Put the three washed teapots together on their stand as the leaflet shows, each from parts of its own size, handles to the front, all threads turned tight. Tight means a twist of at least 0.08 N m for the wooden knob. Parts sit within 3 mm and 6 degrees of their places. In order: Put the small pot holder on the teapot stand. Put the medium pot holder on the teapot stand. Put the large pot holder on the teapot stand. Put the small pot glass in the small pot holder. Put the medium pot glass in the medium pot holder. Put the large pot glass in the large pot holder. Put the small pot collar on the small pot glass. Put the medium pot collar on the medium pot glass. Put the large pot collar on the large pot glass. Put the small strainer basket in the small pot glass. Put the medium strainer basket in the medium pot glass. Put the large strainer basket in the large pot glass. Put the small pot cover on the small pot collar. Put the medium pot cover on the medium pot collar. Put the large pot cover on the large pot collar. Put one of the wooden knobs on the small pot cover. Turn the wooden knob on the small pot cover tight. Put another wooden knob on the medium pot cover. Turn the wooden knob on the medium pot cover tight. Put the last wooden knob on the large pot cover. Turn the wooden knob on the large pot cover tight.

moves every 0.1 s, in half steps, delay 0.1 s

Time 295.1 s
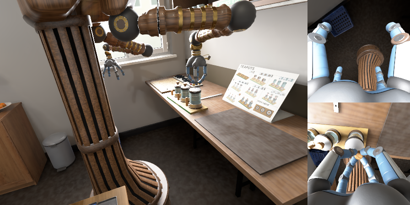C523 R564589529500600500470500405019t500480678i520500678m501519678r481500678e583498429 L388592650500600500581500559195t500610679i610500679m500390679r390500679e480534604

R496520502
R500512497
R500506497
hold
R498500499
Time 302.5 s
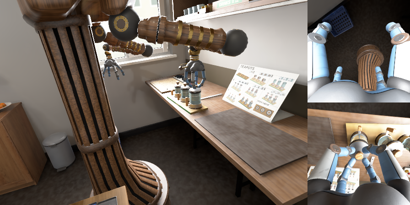C523 R563598532500600500531500595038t500471679i528500679m501529679r471500679e579522429 L388592650500600500581500559195t500610679i610500679m500390679r390500679e480534604

R500498497500408500500
R498498499500408500500e505476507
R500498497500406500500
R498498496500406500500
R498498496500408500500e505476507
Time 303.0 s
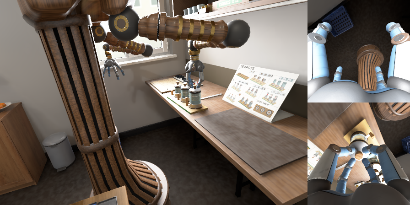C523 R563598532500600500443500582038t500471679i528500679m501529679r471500679e581513430 L388592650500600500581500559195t500610679i610500679m500390679r390500679e480534604

R500498497500408500500
R500500497500406500500
R500498497500406500500e503476505
R498498499500408500500
R500498497500408500500
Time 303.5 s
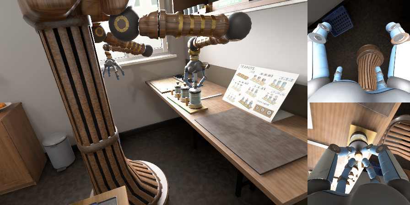C523 R563597532501600500400501506038t500471679i528500679m501529679r471500679e582507431 L389592650500600500581500559195t500610679i610500679m500390679r390500679e480534604

R500498497502406501500e502482504
R500498497502406501500
R500498497500408500500
R497500497500408500500e501488508
R498500499500410500500t500504500i497500500m499497500r505500500
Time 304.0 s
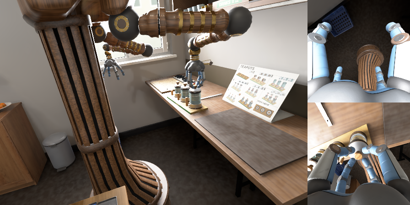C523 R563597532500600500434500425038t500471679i528500679m501529679r471500679e582502432 L388592650500600500581500559195t500610679i610500679m500390679r390500679e480534604

R500498497500422500500t500510500i491500500m499491500r510500500
R500498497500442500500t500511500i489500500m500488500r511500500e501490506
R500500497503472500500t500505498i493501497m500492497r508500496
R500504497t500510493i484500490m500484490r518500489
R498508496500500500500t500518487i474500481m500473481r528500480
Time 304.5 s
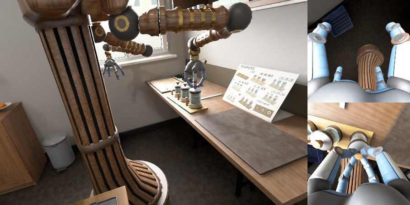C523 R563598532500600501482500402023t500479679i521500678m500521679r479500679e582499433 L388592650500600500581500559195t500610679i610500679m500390679r390500679e480534604

R500508497t500520486i471500480m500471480r530500479
Rt500520488
Rt500519488
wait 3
R500506497500504500500
R500506497500528500500
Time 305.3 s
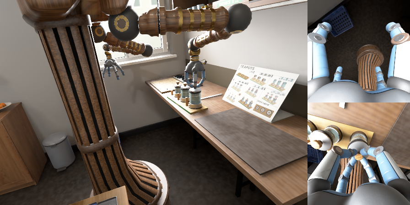C523 R563598532500600500482500402020t500481677i520499677m500520677r480500677e582499433 L388592650500600500581500559195t500610679i610500679m500390679r390500679e480534604

R498506496500554500500
R498506496500574500500e499516502
R500506497500590500500
R500506497500596500500e497522503
R498506496500596500500
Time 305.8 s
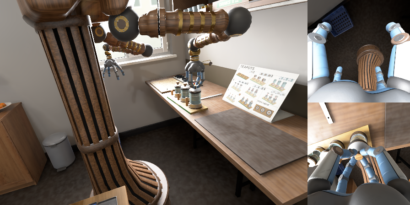C523 R563598532500600500427500432020t500481677i520499677m500520677r480500677e582502432 L388592650500600500581500559195t500610679i610500679m500390679r390500679e480534604

R498506496500594500500e497524500
R500506497500594500500
R500506497500596500500e496526502
R498506496500596500500
R498506496500596500500e496528499
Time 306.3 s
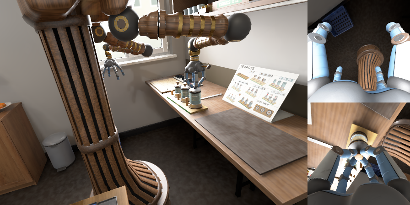C523 R563598532500600500401500516020t500480677i520499677m500520677r480500677e582507431 L388592650500600500581500559195t500610679i610500679m500390679r390500679e480534604

R498506496500596500500
R500506497500596500500e495528503
R500506497499594502500
R500506497500594500500
R498506496500596500500e493530499
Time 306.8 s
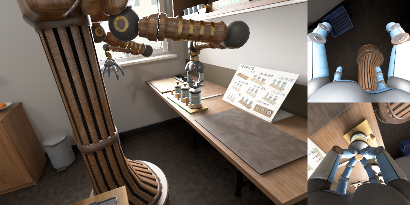C523 R563599532500600500452500588020t500480677i520499677m500520677r480500677e580514430 L388592650500600500581500559195t500610679i610500679m500390679r390500679e480534604

R497506497500596500500
R498506499500596500500e492534501
R500506497500596500500
R498506496500594500500e490536500
R500506497500594500500
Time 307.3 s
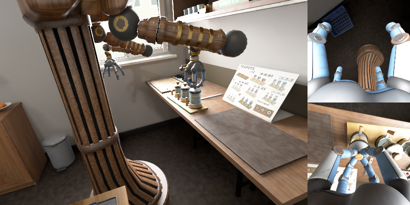C523 R563599532500600500541500591020t500480677i520499677m500520677r480499677e578522429 L388592650500600500581500559195t500610679i610500679m500390679r390500679e480534604

R498506499500596500500e488536498
R498506496500596500500
R498506496500596500500e487536500
R500506497500598500500
R500506497500598500500
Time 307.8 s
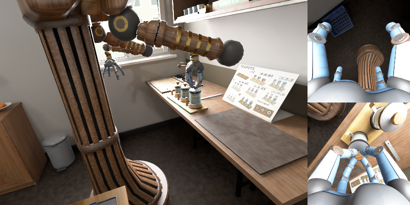C523 R563599532500600500597501523020t500480677i520499677m500520677r480499677e575531428 L388592650500600500581500559195t500610679i610500679m500390679r390500679e480534604

R500506497501600498500e480544502
R500506497501600498500
R498506496500588500500e482538506
R498506496500570500500t500517490i476500485m500476485r526500484
R498504496500542500500t500507496i489500494m500489494r511500494
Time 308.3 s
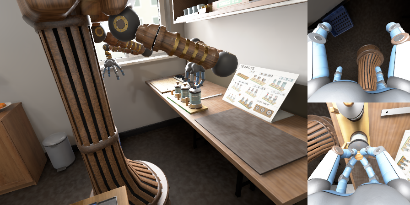C523 R563599532500600500580501440020t500480677i520499677m500520677r480499677e571543428 L388592650500600500581500559195t500610679i610500679m500390679r390500679e480534604

R500500497498516499500t500499500i500500501m499500500r499500500
R500498497t500499500i501500500m500501500
R498496496t500499500i501500500m500501500r499500500
R498494496t500498499i502500499m500502499r499500499
Rt500497499i503500499m500503499r497500499
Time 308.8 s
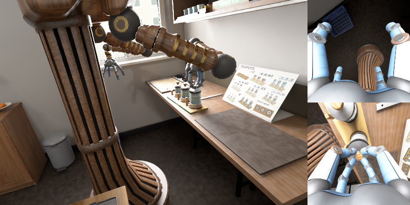C523 R563598532500600500572500430025t500478678i523499678m500522678r478499678e569545429 L389592650500600500581500559195t500610679i610500679m500390679r390500679e480534604

R500496497502480501500
R500498497502452501500t500498501i502500501m500503501r496500501e511476499
R500498497500428500500t500498502i503501502m500503502r496500502
R500498497500410500500t500497502m500503502e520458501
R500500497500404500500i502501501
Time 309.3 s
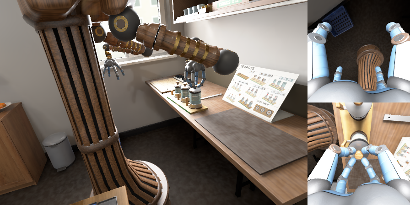C523 R563598532500600500594500467033t500474678i526499678m500527678r473499678e572540429 L388592650500600500581500559195t500610679i610500679m500390679r390500679e480534604

R500498497500402500500e517460501
R500498497502404501500t500499500i502500500m500501500r499501500
R500498497502406501500e513464503
R500498497500406500500r499500500
R500498497500406500500
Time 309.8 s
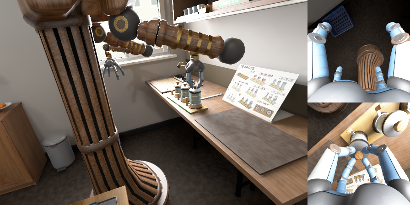C523 R563598532500600500583500556037t500472679i529500678m500528679r472500679e576529428 L388592650500600500581500559195t500610679i610500679m500390679r390500679e480534604

R500500497500408500500e509470505
R497500497500408500500
R498498499500406500500e509468508
R500498497499406502500
R500496497499408502500e507472504
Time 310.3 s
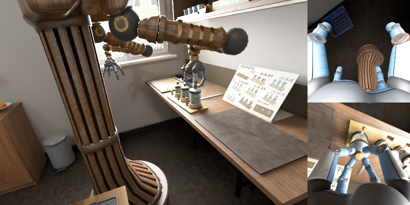C523 R563598532501600500506500600037t500472679i529500678m500528679r471500679e579520429 L388592650500600500581500559195t500610679i610500679m500390679r390500679e480534604

R500498497500408500500
R498498499502406501500e505474507
R498498496502406501500
R500498497500408500500
R500498497500408500500e505474507
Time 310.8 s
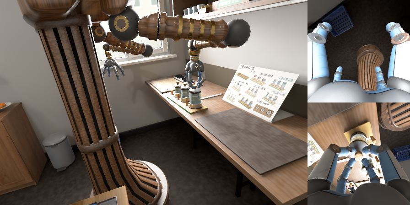C523 R563598531500600500425500566037t500472679i529500678m500528679r471500679e581513430 L388592650500600500581500559195t500610679i610500679m500390679r390500679e480534604

R498498499500406500500
R498500496500406500500
R500498497502408501500e502482507
R500498497502408501500
R500498497501406498500
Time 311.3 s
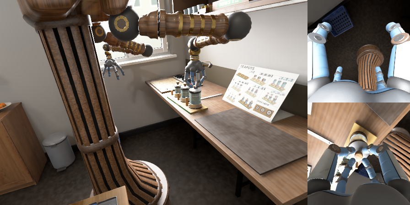C523 R563598532500600500402500481037t500472679i529500678m500528679r471500679e582506431 L388592650500600500581500559195t500610679i610500679m500390679r390500679e480534604

R500498497501406498500e502480507
R500498497500408500500
R500500497500408500500
R497500497500416500500t500506500i495500500m500495500r506500500e501488508
R497498497500428500500t500511500i489500500m500489500r512500500
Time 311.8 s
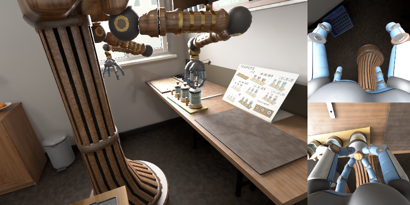C523 R563598532500600500454500411037t500472679i529500678m500528679r471500679e582502432 L388592650500600500581500559195t500610679i610500679m500390679r390500679e480534604

R500498497502452501500t500510500i489500500m500489500
R500502497502482501500t500503498i495500497m500494497r506500497
R500506497t500510493i486500491m500485490r515500490
R500510497t500518488i476500483m501474482r526501482
R500508497t500520487i472500482m501471481r529501480
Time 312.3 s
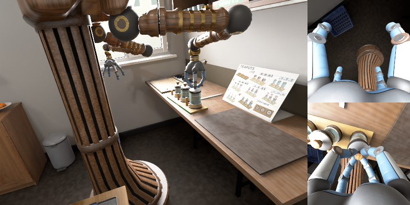C523 R563598532500600500482500402021t500480678i521500677m500521678r480499678e582500432 L388592650500600500581500559195t500610679i610500679m500390679r390500679e480534604

Rt500520487m501470480r529501480
Ri472500482
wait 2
R500506497500518500500
R500506497500544500500e499508504
R501506496500566500500
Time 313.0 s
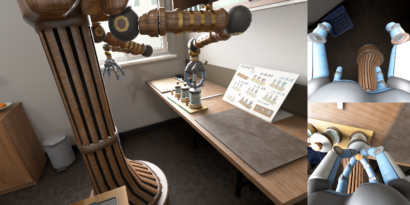C523 R563599532500600500472500404020t500481677i520500677m500520677r481500677e582501432 L388592650500600500581500559195t500610679i610500679m500390679r390500679e480534604

R500506497500584500500
R500506497500594500500e498522496
R501506496500596500500
R498506496500596500500
R498506496500596500500e497522500
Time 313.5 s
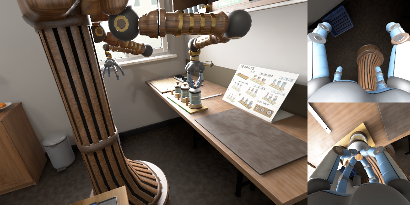C523 R563599532500600500410500456020t500481677i520500677m500520677r481500677e582505431 L388592650500600500581500559195t500610679i610500679m500390679r390500679e480534604

R500506497500596500500
R500506497500596500500
R498506496500596500500e496528499
R498506496500596500500
R500506497500596500500
